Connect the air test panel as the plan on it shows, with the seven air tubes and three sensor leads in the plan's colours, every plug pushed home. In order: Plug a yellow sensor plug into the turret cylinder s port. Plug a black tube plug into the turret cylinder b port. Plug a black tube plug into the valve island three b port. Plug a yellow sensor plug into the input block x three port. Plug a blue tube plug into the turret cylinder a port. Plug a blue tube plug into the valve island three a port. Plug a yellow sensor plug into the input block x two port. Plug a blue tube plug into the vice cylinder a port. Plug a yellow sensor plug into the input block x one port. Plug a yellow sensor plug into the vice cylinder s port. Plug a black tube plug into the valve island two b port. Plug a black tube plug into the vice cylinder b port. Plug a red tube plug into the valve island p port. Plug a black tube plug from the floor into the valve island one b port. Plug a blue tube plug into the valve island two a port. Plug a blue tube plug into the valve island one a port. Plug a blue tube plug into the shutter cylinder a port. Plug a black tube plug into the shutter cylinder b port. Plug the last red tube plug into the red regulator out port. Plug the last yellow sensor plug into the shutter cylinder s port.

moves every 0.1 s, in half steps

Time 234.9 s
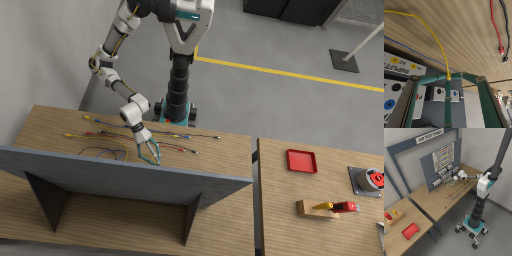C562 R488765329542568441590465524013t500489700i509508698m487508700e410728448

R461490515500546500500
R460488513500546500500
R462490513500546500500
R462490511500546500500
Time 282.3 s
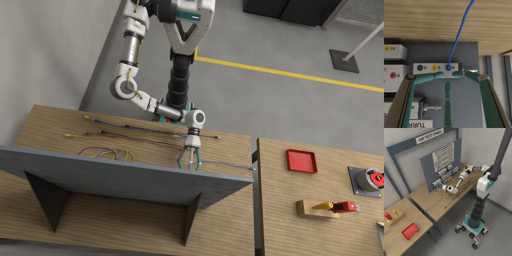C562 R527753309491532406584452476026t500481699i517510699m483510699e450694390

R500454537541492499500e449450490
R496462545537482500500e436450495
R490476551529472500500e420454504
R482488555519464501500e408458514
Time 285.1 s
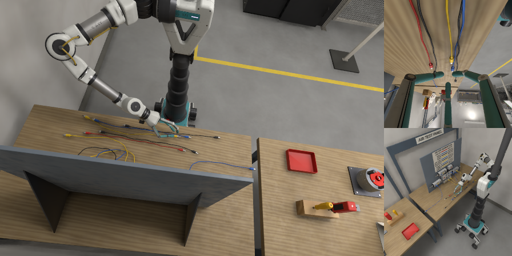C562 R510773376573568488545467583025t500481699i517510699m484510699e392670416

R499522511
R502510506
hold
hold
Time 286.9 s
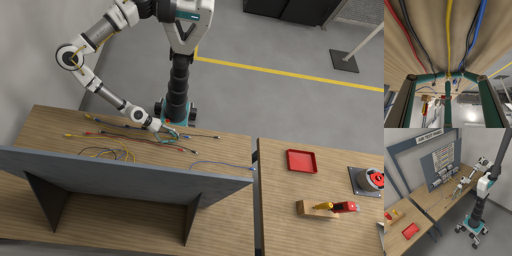C562 R512787374572568488545467583019t500484699i513509699m486508699e396681414

Ri500499500
hold
hold
Ri502498501
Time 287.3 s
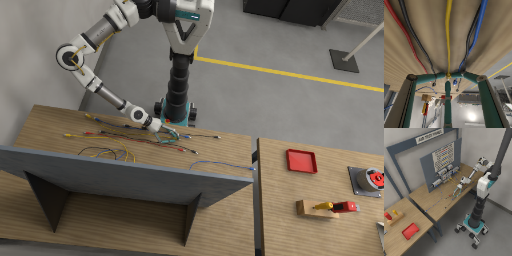C562 R512787373572568487545467583018t500485699i513509699m486508699e396682415

hold
Rt500498501
Ri503498501
hold
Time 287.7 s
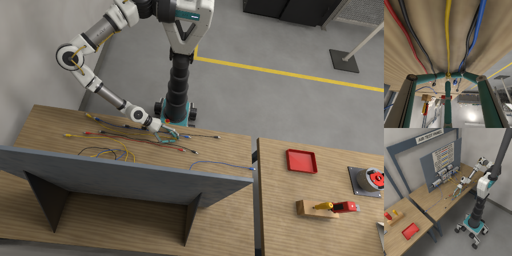C562 R512787374572568487545467583018t500485699i512509699m486508699e396682415

hold
Rt500498501i504498500
Rt500497501
Ri504498501
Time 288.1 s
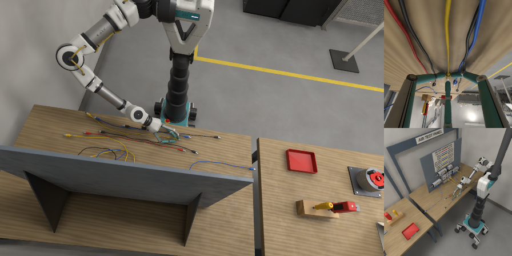C562 R512787374572568487545467583018t500485699i513508699m486508699e396682415

Ri504498501
Ri505498501
hold
hold
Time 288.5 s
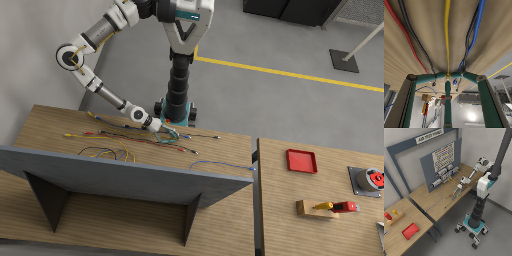C562 R512787374572568487545467583018t500485699i513508699m486508699e396682415

hold
hold
Rt500497502i506498502
Rt500509500i490494499m501500500
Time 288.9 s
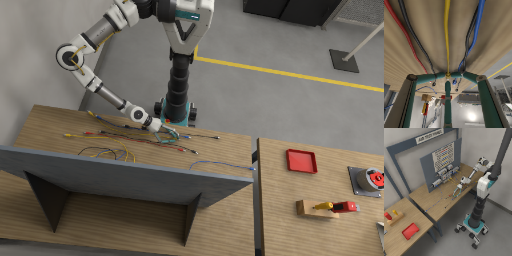C562 R512787374572568487545467583018t500485700i513508699m486508699e396682415

Rt500514497i483490493
Rt500512497i485491493
Rt500507498i489488493
Ri496486495
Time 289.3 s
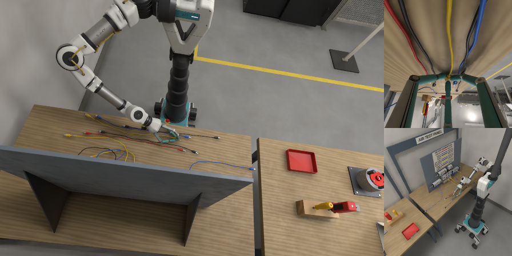C562 R512787373572568487545467583011t500489700i504510697m487508699e396682415

Ri498486497
Ri499487498
Rt500508497
Ri495488496
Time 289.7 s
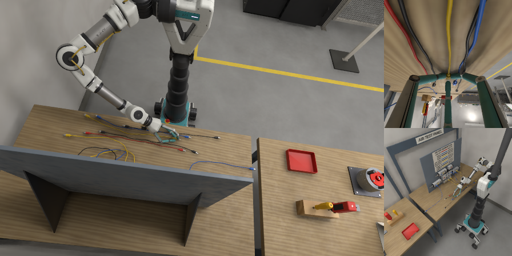C562 R512787373572568487545468583012t500489699i509508699m487508699e396682415

hold
hold
hold
R503498503
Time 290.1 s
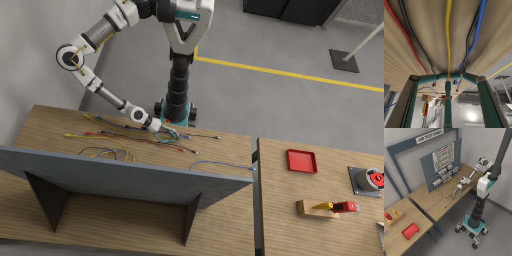C562 R512787373572568487545468583013t500489699i509508698m487508699e396682415

R503494503
R502478501500502500500
R499456496500506500500
R494428479500516500500
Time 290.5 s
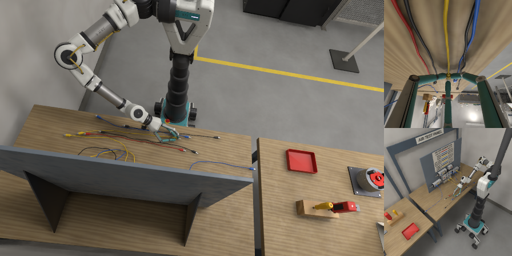C562 R512783373572568486547467582013t500489699i509508698m487508699e396680415

R488408464500526500500
R484396451500534500500
R478392444502536499500
R467398435502534499500
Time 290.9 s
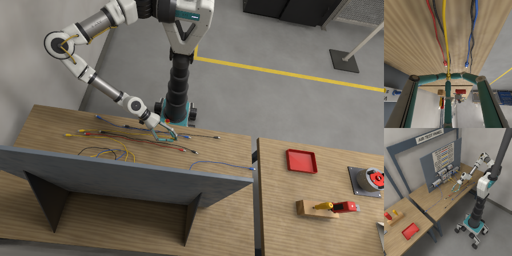C562 R508766363568568473562467571013t500489699i509508698m487508699e392668415

R457406429502532499500
R448422425500534500500
R446438426500536500500
R450456435500540500500
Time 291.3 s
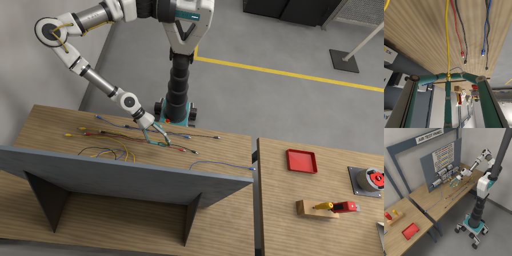C562 R498753349561568460575466557013t500489699i509508698m487508699e389656418

R459472445500542500500
R470488459500544500500
R478496467500546500500e491536513
R482502472500546500500e495554512
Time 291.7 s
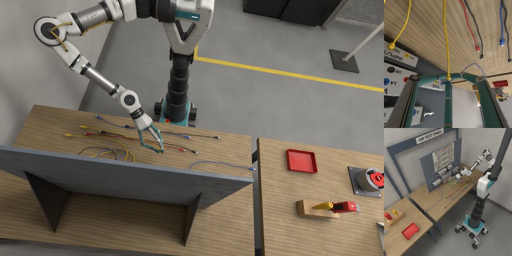C562 R492751342551568447586466539013t500489699i509508698m487508699e388657419

R483504476500546500500e495558512
R483506478500546500500e503554503
R483506478499546498500
R487508475499546498500
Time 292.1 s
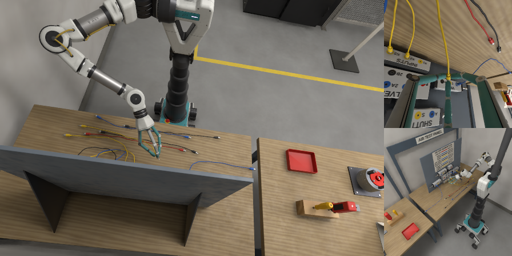C562 R487752336533568435593465511013t500489699i509508698m487508699e388666419

R486512473499544498500
R487522468500542500500
R488530466500540500500
R489540462500538500500e542540465
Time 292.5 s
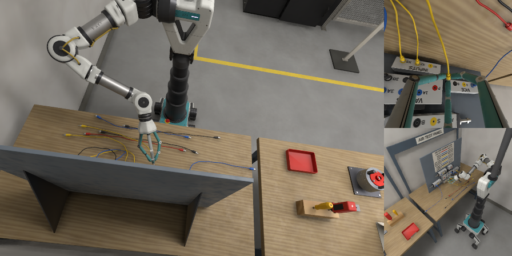C562 R484757329517568429592464487013t500489699i509508698m487508699e394673415

R490548459500536500500e546540464
R490556457500534500500e548542465
R489560455500532500500e546546472
R490564457500530500500e549548474
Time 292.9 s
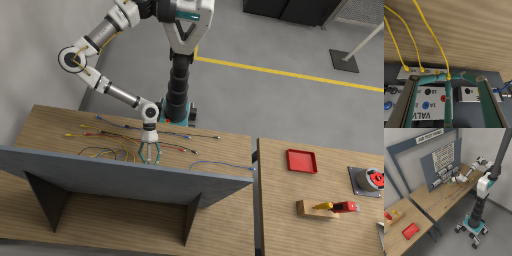C562 R480767321503568427588464469013t500489699i509508698m487508699e402680408

R492560459498526501500e546546479
R495548468498520501500e539536483
R498532478500514500500
R499516488500510500500
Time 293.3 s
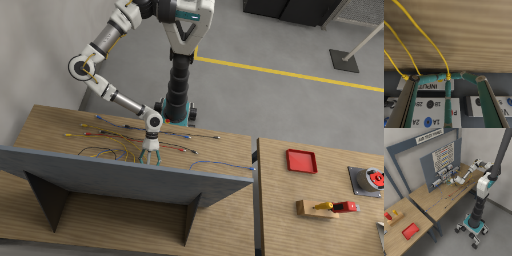C562 R479775316494568427584464459013t500489699i509508698m487508699e409686405

hold
hold
R501498502
hold
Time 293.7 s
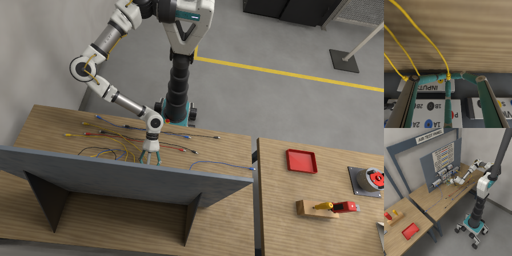C562 R479776315493568427583464458013t500489699i509508698m487508699e410687404

hold
R502498501
hold
hold
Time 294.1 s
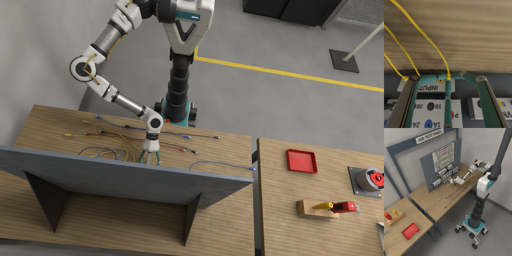C562 R478776315493568427583464458013t500489699i509508698m487508699e410687404

hold
hold
hold
hold
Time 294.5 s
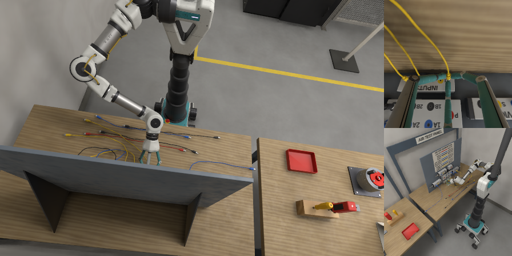C562 R478776315493568427583464458013t500489699i509508698m487508699e410687404

hold
hold
hold
hold
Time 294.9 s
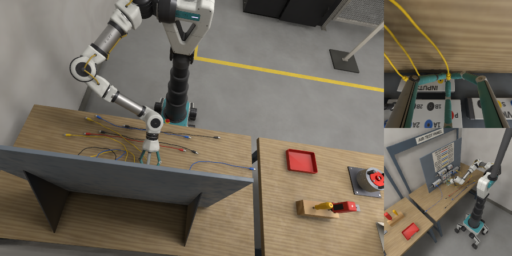C562 R478776315493568427583464458013t500489699i509508698m487508699e410687404

hold
hold
hold
hold
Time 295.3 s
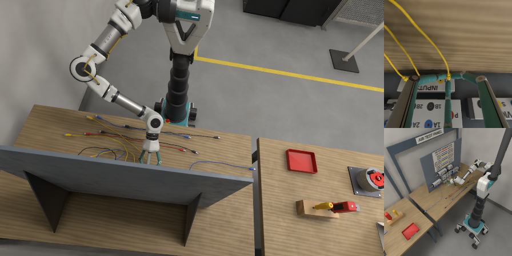C562 R478776315493568427583464458013t500489699i509508698m487508699e410687404

hold
hold
hold
R498498501
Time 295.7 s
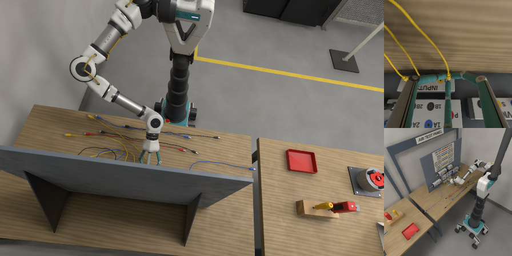C562 R478776315493568427583464458013t500489699i509508698m487508699e410687404

R486500496
R472502489502498499500
R463502481504498499500
R464500477
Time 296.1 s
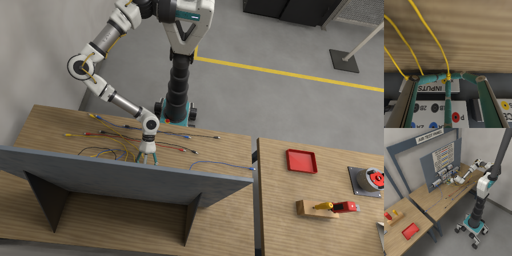C562 R474776313494569428583464458013t500489699i509508698m487508699e408687406

R476500476
R490500480502500499500
R498498484
R501496487
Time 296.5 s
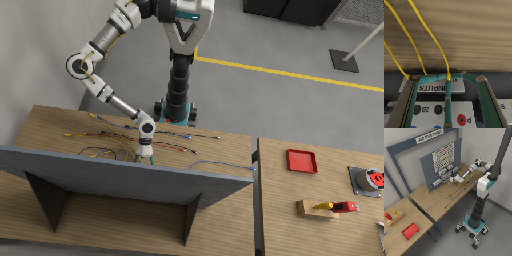C562 R471777310494570429583464458013t500489699i509508698m487508699e408686406

R501496489
R501496487
R502496487
R502494487
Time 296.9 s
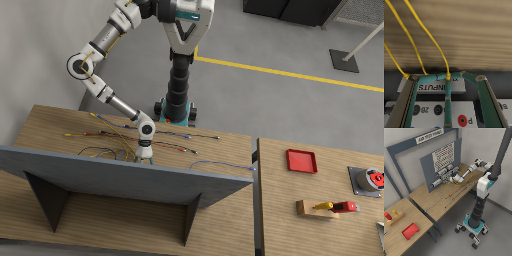C562 R471777308494570429583464457013t500488699i510506698m487508699e408685405

hold
R503496495
Re501492496
hold
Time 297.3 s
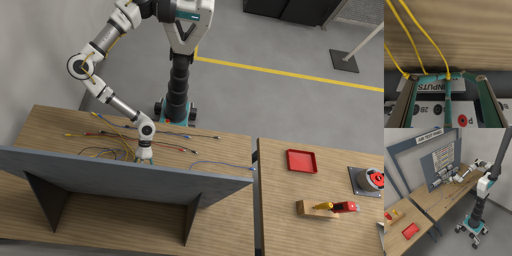C562 R471777307494570429583464457013t500488699i511506698m487508699e409685404

hold
hold
hold
hold
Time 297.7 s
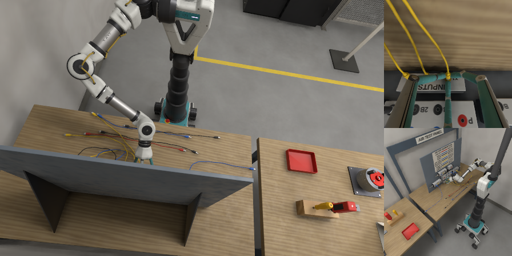C562 R471777307494570429583464457013t500488699i511506698m487508699e409684404

hold
hold
hold
hold
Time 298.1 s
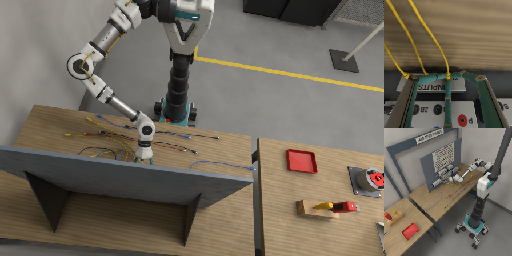C562 R471777307494570429583464457013t500488699i511506698m487508699e409684404

hold
hold
hold
hold
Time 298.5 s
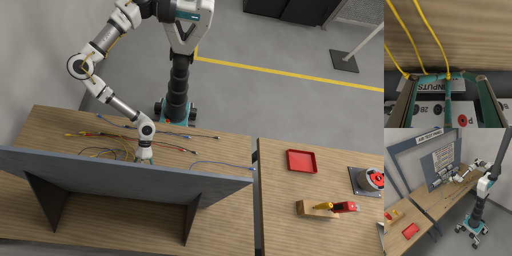C562 R471777307494570429583464457013t500488699i511506698m487508699e409684404

Rt500504499i496495498
Rt500501500i500500501
Rt500499500i501500500m499501500
Rt500499500i501501500m498501500
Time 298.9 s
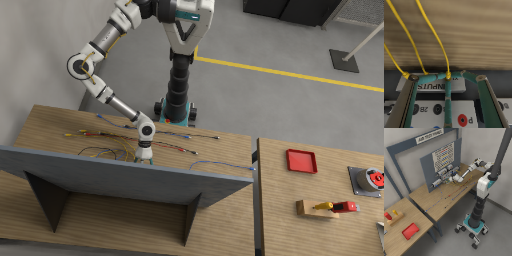C562 R471777306494570429583464457016t500487700i513507699m486508699e409684404

Rt500498499i501501499m497502500
Rt500497500i502501500m497502500
Rt500497500i503501500m495502500
Ri501500500m495503501
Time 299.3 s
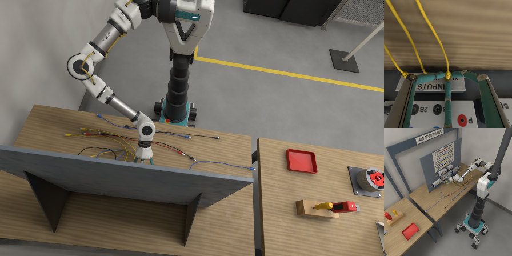C562 R471777306494570429583464458022t500483700i515508698m485509698e409684404

Rm495503501
Rm495503501
R501498502496500501500
R502500506490500503500m495503502
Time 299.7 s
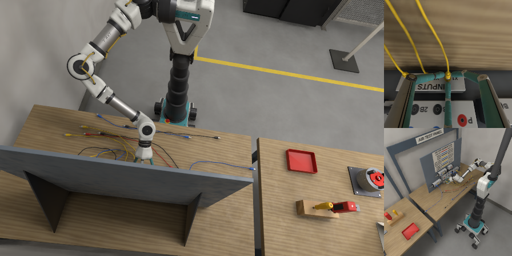C562 R471777307494569428583464458022t500483700i515508698m484510698e409685404

R501504510482500503500m494503502
R502510516472500504500
R502514520463500502500m496502501
R505516524457500504500t500498500m501500500
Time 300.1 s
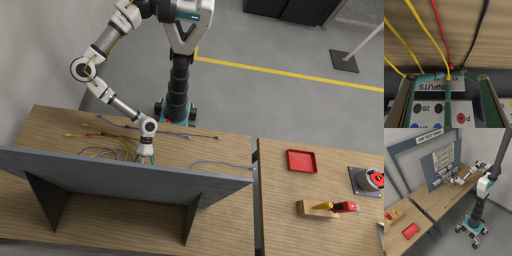C562 R471778308492556418584459464026t500483700i515508698m478512700e409692408

R505514524457500504500i501501501m504498500
R506512521461500503500m505497499e515552523
R505510517470500502500i501501501
R505506511480500502500i501501500
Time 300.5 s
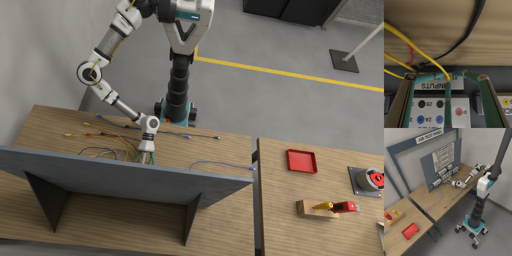C562 R472779311491538408584454473025t500481700i516509699m483510699e411701412

R503504510488500501500
hold
hold
hold
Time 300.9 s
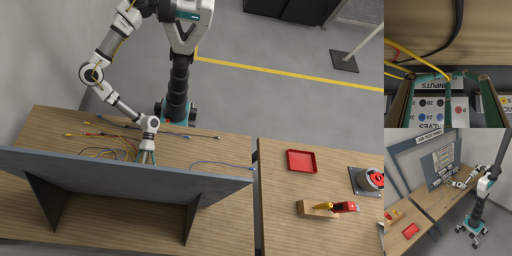C562 R471779311491534406585453475025t500481700i517510699m483510699e412703413

hold
hold
hold
Rt500514498i485492496m515491496
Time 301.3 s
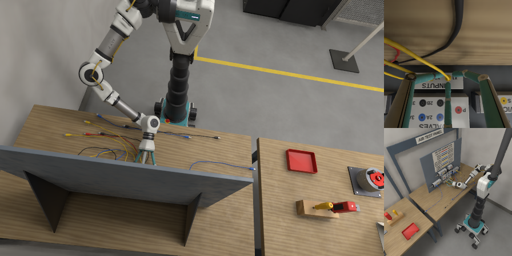C562 R471779311491534407585453475025t500481700i517510699m483510699e412703413

Ri484491494m517490494
Rt500514498i484491495m516491494
Rt500514496i484491493m517491492
Rt500515495i484490492m517491492
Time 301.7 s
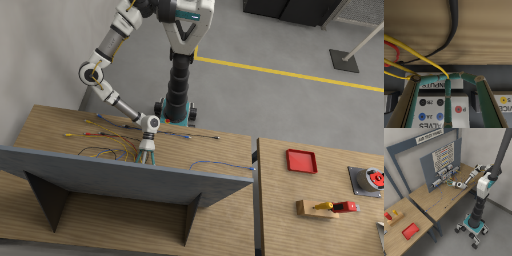C562 R471779311491534406585453475003t500493699i507505697m492505697e412703413

Rm517491492
R502500499500500500500
Ri484489492
hold
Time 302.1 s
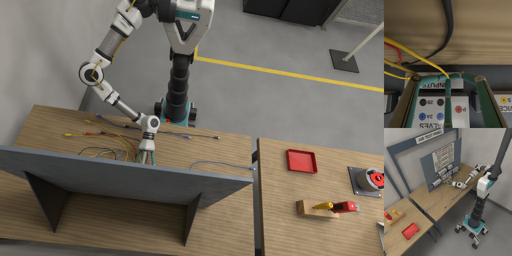C562 R471779311491534406585453475003t500493699i507505697m492505696e412703413

hold
hold
hold
hold
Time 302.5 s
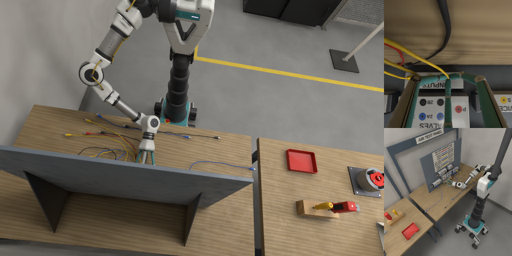C562 R471779311491534406584453475003t500493699i507505697m492505696e412703413

R501496498
R501494496
R499494490
R500494485
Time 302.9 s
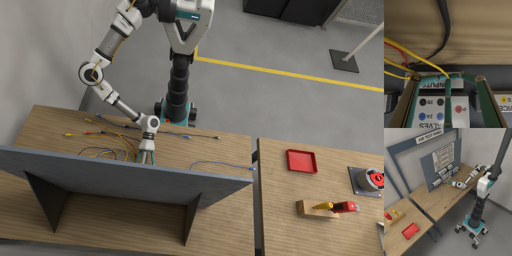C562 R471779311491534406585453475003t500493699i507505697m493504696e412703413

R499494482
R500496477
R499496473
R498496471
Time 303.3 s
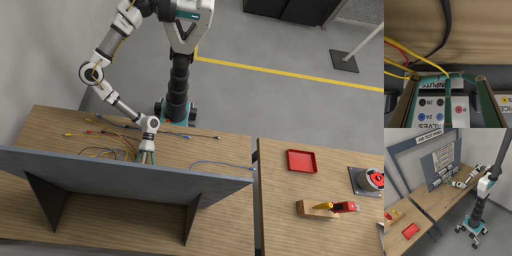C562 R471778310491535407585453475002t500493699i508504697m494504695e412703412

hold
hold
hold
hold
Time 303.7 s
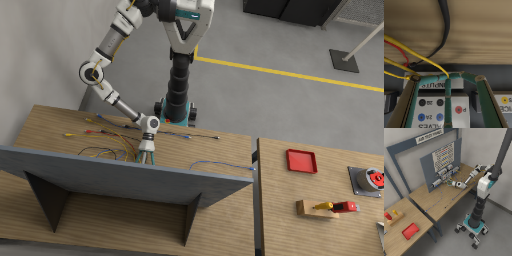C562 R471778310491535407585453475002t500492699i508504697m495503694e412703412

hold
R498496470
R497496468
hold
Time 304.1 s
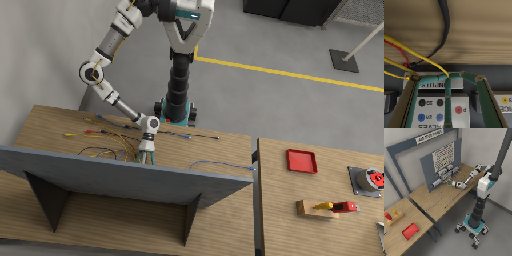C562 R471778310491535407585453475002t500492698i508504697m495503694e412703412

hold
hold
hold
R496494464
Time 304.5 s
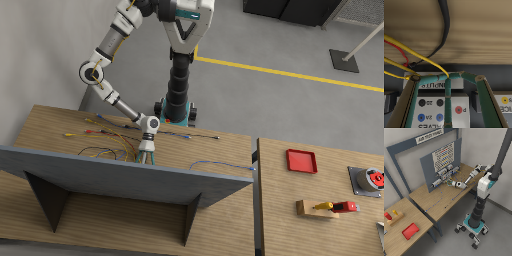C562 R471778310491535407585453475002t500492698i508504697m495503694e412703412

R495494462
hold
hold
R498496470
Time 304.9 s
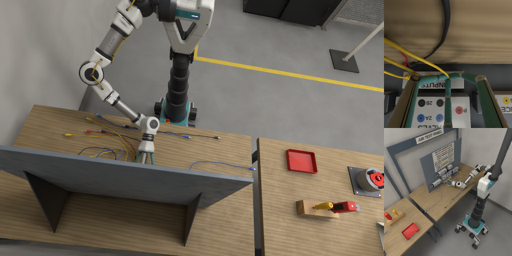C562 R471778309491535407585453475002t500492698i508504696m495503694e412703412

hold
hold
hold
hold
